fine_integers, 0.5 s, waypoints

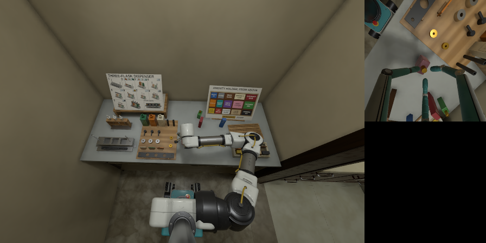R 474 -7 109, 24 4 -97, 96 16 24, 33, tips 0 -24 199, 20 11 199, -20 11 199. Base. Camera 54 -3 1100, 50 2 -87, 3 -100 0
47375,-653,10851,19161,22677,2755,3344,0,-2382,19902,1974,1118,19926,-1982,1139,19909,0,0,0

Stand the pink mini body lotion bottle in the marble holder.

47569,-671,9452,19204,22640,2828,2546,0,-1982,19902,1574,918,19926,-1582,939,19909,-5,-10,-1
